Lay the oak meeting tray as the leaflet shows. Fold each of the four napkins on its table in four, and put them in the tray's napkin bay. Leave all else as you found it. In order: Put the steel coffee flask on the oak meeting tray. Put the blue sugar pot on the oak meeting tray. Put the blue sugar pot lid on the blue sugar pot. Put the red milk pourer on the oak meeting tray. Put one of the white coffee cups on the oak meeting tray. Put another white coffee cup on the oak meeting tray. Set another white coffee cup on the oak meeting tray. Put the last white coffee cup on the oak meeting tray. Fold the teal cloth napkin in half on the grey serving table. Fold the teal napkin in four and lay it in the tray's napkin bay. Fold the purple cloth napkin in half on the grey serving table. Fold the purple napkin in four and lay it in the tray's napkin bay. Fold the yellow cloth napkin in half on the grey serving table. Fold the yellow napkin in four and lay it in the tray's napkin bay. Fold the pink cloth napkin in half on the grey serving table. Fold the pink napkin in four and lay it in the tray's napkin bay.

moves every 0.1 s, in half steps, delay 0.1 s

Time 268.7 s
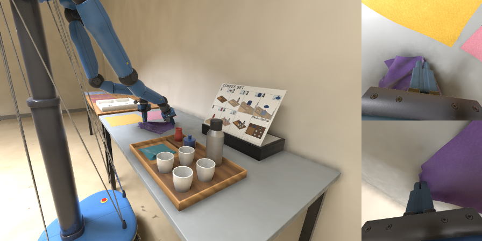C517 R491601555531581549410542487005e436511469 L434601568500600500565500576002e367522529

hold
hold
hold
hold
R500490502
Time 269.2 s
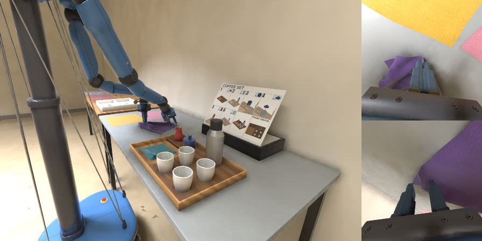C517 R491601555532581549410543487030e436511469 L434601568500600500565500576002e367522529

R501478506
R502466510
R502456510
R499450506496496501500
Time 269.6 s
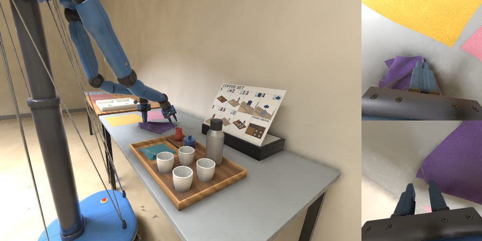C517 R492594557532581549410543487030e434512467 L434601568500600500565500576002e367522529

R494452501492492502500
R486460491486486503500
R480466482480480504503
R477468476478476505500
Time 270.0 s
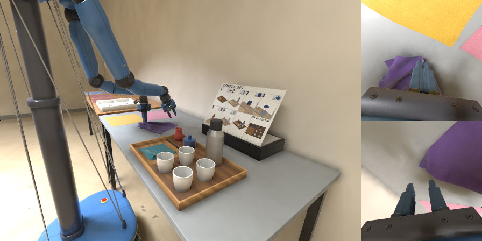C517 R489585555525586544412539474030e433514464 L434601568500600500565500576002e367522529

R474470475479476507504
R474470475477476507500
R476470474477476505500
R477470476477476505500
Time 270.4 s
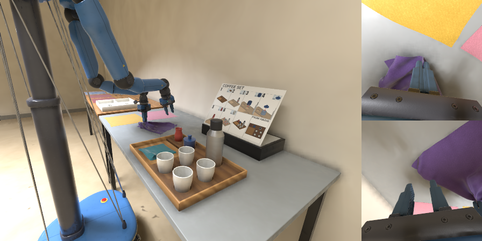C517 R484579550515593534416530455034e432514464 L434601568500600500565500576002e367522529

R476470474477476505503
R476470474477478505500
R476470474477478505500
R476468474478476505500
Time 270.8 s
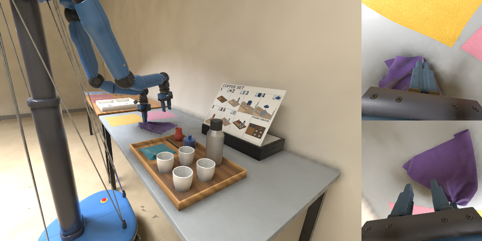C517 R478571544506598516426516434037e433513466 L434601568500600500565500576002e367522529

R477470476479478507500
R481474478481482506500
R484478481484484503503
R489486486488488503500
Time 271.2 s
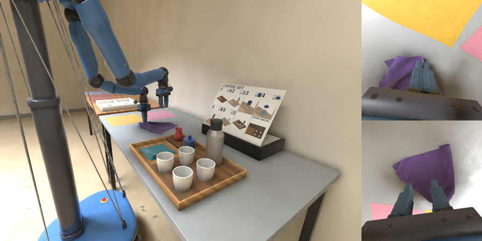C517 R473566539501600503437503422037e433512468 L434601568500600500565500576002e367522529

R492490491492492502500
hold
hold
hold
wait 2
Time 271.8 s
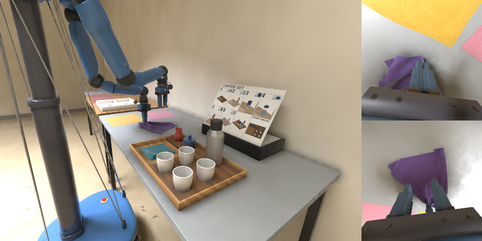C517 R472564538500600500440500420040e433512469 L434601568500600500565500576002e367522529

R500502500
R500508500e500510500 L500498500e498510498
R500518500e500520500 Le495522497
R500526500e500528500 Le493530497
R500530500e500532500 Le495532497
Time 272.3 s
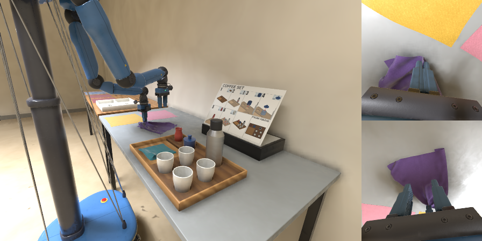C517 R472567538500600500440500420040e433514469 L434601568500600500565500576002e366524529

R500530500e500532500 Le495532497
R500524500e500526500 L500500500e498528498
R500518500e500518500 Le498520500
hold
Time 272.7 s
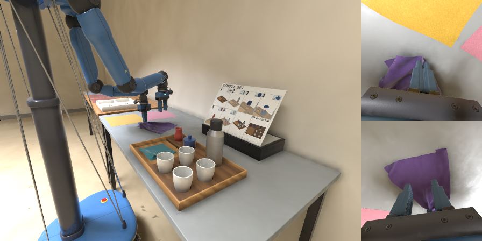C517 R472574538500600500440500420040e433522469 L434601568500600500565500576002e365532528

hold
hold
hold
R502510498
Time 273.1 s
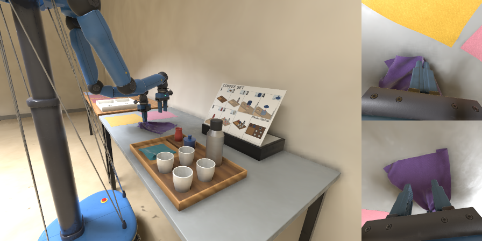C517 R472574538500600500440500420040e433522469 L434601568500600500565500576002e365532528

R503522495
R505538493
R507550492
R508560490
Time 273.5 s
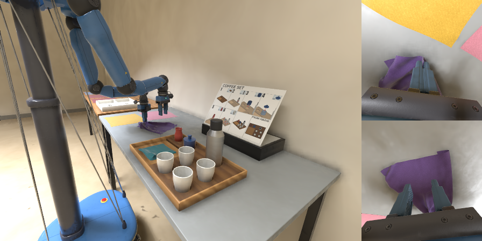C517 R473581537500600500440500420040e433522468 L434601568500600500565500576002e365532528

R510564490
R508560490
R507550492
R505538495
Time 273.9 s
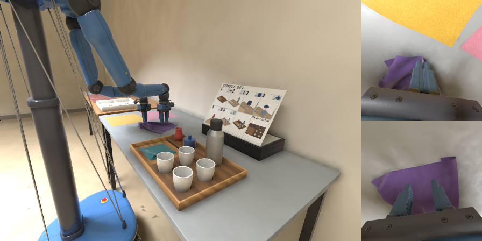C517 R475594535500600500440500420040e434522468 L434601568500600500565500576002e365532528

R503528497
R502524500
R500524500
R500524498
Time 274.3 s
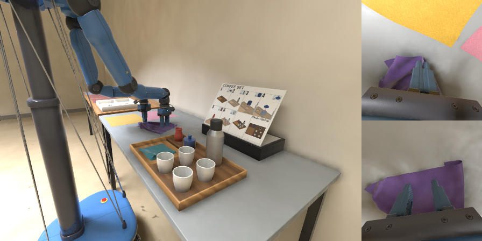C517 R476601535500600500440500420040e435521469 L434601568500600500565500576002e365532528

R500524500
R500522500
R498518500
R498510500
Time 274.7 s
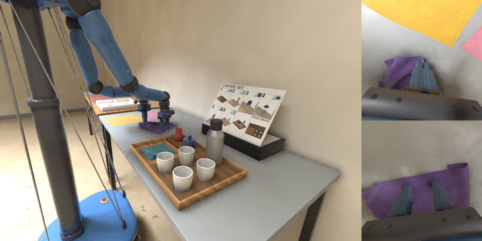C517 R476606534500600500440500420040e436520471 L434601568500600500565500576002e365532528

hold
R500502498
hold
R500502500500500500490
R500502500500500500490
R500502500500500500490
hold
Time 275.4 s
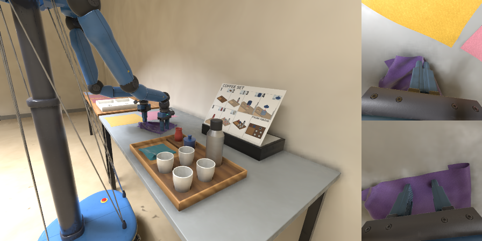C517 R476607535500600500440500420040e436520471 L434601568500600500565500576002e365532528

hold
R500504498500500500497
hold
hold
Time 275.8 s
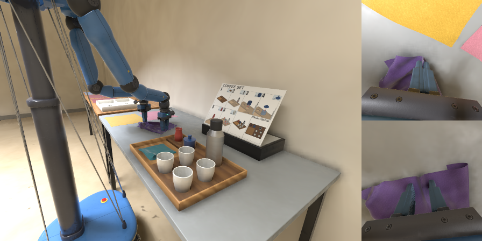C517 R476607535501600500440500420028e436520471 L434601568500600500565500576002e365532528

R500504500500500500497 L500500500
hold
hold
R500504498500500500490
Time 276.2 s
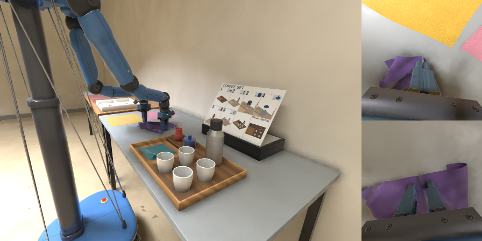C517 R476607535501600500440500420025e436520471 L434601568500600500565500576002e365532528

hold
R500504498500500500497
L500500500
R500504498500500500494
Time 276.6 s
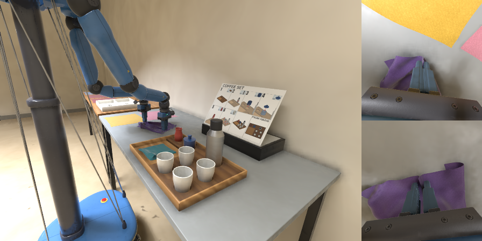C517 R476607535501600500440500420012e436520471 L434601568500600500565500576002e365532528

R500504498500500500494
R500504500500500500495
hold
hold
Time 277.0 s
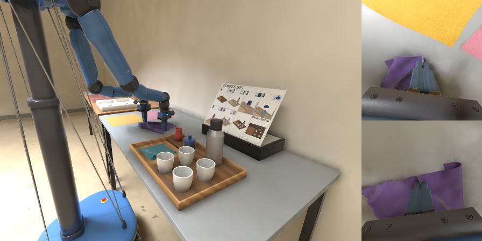C517 R476607535501600500440500420002e436520471 L434601567500600500565500576002e365532528

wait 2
R502492500 L500492502
R502480502 L500480502500498500500
R503464503502500500500 L498468502502498498500
R503450503502498500500 L498460502502498498500
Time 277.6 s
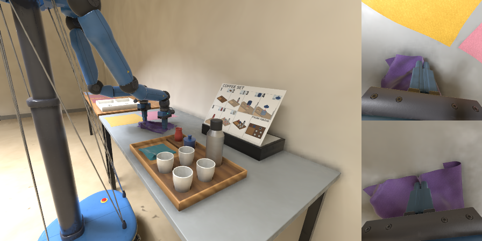C517 R476604535501600500440501420002e436520470 L434598568501600500564499576002e365532528

R502446502502498498500 L498454500502496500500
R503446503503498497500 L498452502502496500500
R505446505 L499452504503496497500
R505446505502500500500 L499454504
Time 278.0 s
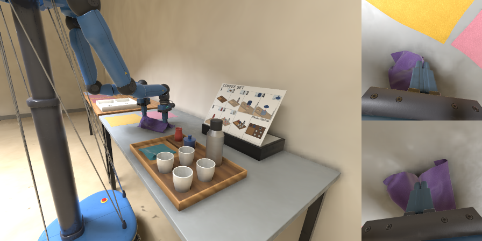C517 R477592536502600503441504419002e434522467 L434588568502600502562497578002e363532527

R505446503502500498500 L499454504502498498500
R503448503502498498500 L499452504502496498500
R503448503502498498500 L498452502504496499500
R503446503502498500500 L498452502504496499500
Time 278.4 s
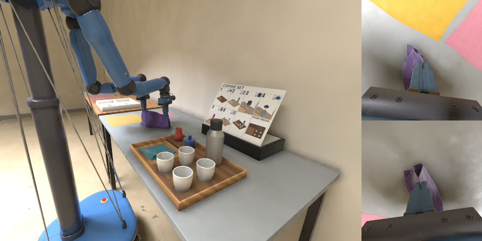C517 R478578537504600505442506419002e433523466 L433576569504600505560494580002e363532527

R505446503504498499500 L500454502
R505450505 L501456504502498498500
R503460503502500498500 L501466504502498498500
R503472503 L498478502502498500500
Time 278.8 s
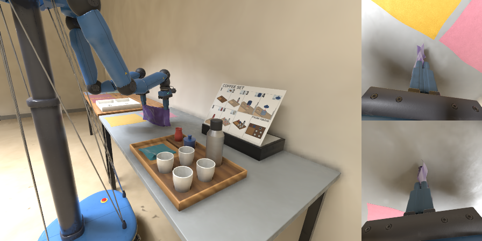C517 R479568538505600507442508419002e434522467 L433567570506600507558491581002e364532528

R500486502 L498488500
R500494500
hold
hold
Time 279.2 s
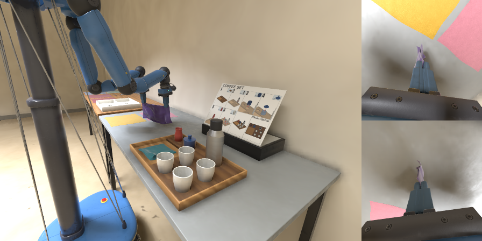C517 R479566538505600507442509419002e434522467 L433566570505600507558491581002e364532528

hold
hold
hold
hold
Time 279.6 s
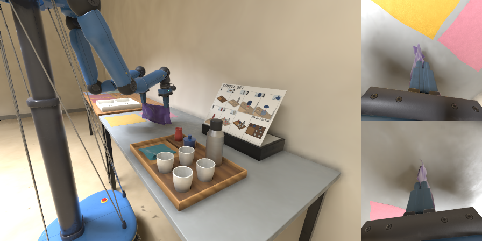C517 R479566538505600507442509419002e434522467 L433566570505600507558491581002e364532528

hold
hold
hold
hold
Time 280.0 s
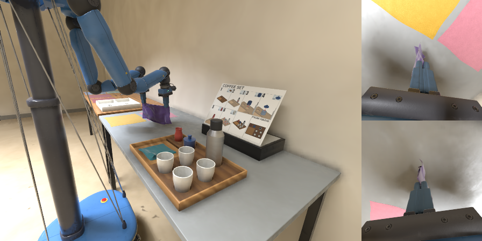C517 R479566538505600507442509419002e434522467 L433566570505600507558491581002e364532528

hold
hold
hold
hold
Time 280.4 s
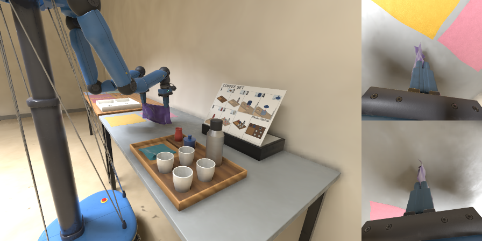C517 R479566538505600507442509419002e434522467 L433566570505600507558491581002e364532528

hold
R502500508500494500500 L496500499500496500500
R503502516502490500500 L492502500500490500500
R503502526502484500500 L488502501502484498500
R506504536502478500500 L485502499502478498500
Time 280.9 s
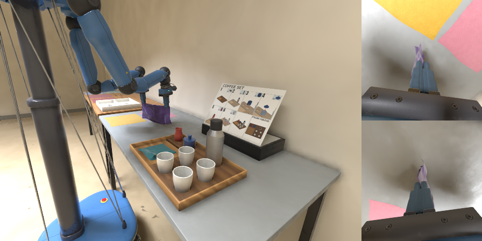C517 R480566540505600508447509416002e435521469 L432566570505600508554491584002e363532527

R507504543503474497500 L484504499502474500500
R506504548503472497500 L483506497504472499500
R505504550504470499500 L485506495504470499500
R503504551504470499500 L485504495504470499500
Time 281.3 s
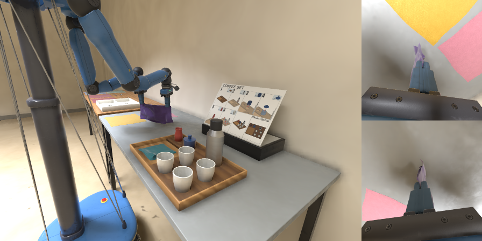C517 R481567550504599510465511407002e438516476 L428567570505599511536488593002e359533525

R501504551504470499500 L487504495504472499500
R501504551504470499500 L489504494504472499500
R499504551506472499500 L491504496504470499500
R496504550506472499500 L491506496502470500500
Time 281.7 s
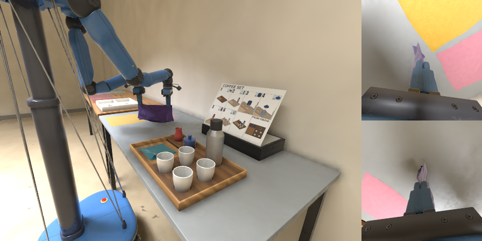C517 R481569561502599514487514402002e441509485 L426568569502599515514485598002e357533524

R496502546504474499500 L493506495502474500500
R497502542502476500500 L495504495502478500500
R497502531502482500500 L497502497502482500500
R496500521502488500500 L497502497502488502500
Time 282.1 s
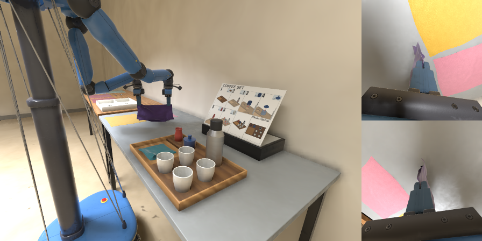C517 R481570570500599516505516401002e443502491 L425569568500599516496484599002e356533523

R498500509502494500500 L500500498500494502500
L500498500500498500500
hold
hold
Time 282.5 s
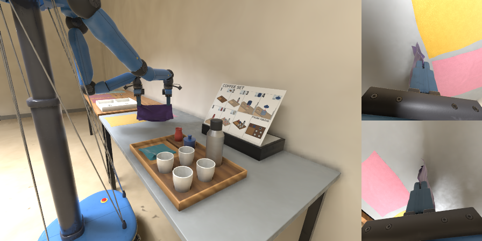C517 R480570573499599517510517402002e444500493 L424569568499599517491483598002e356533523

L500500500
hold
hold
hold
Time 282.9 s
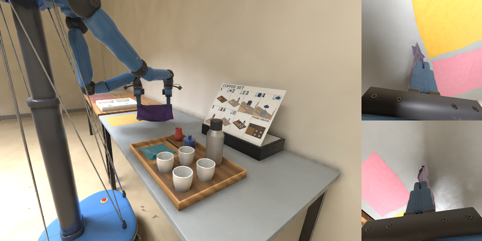C517 R480570573499599517510517402002e444500493 L424569568499599517491483598002e356533523

hold
hold
hold
hold
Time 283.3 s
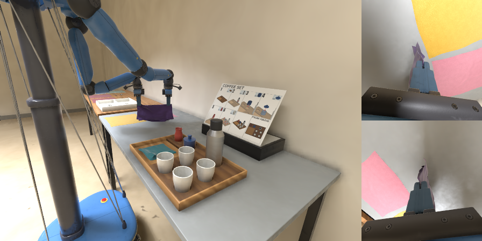C517 R480570573499599517510517402002e444500493 L424569568499599517491483598002e356533523

hold
R501506496 L501506494
R502516491 L499514488
R501524484 L501524484
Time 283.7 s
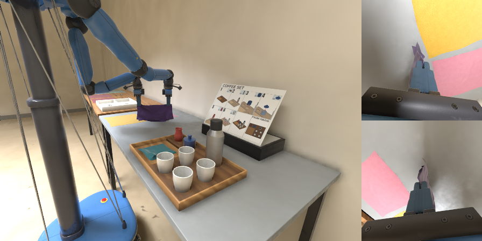C517 R480570573499599517510517402002e444500493 L425570567499599517491483598002e356533523

R501528477 L502530479
R502528471504500501500 L502528471502500500500
R503526465506500501500 L502524463506500501500
R503524458508500500500 L503524458508500500500
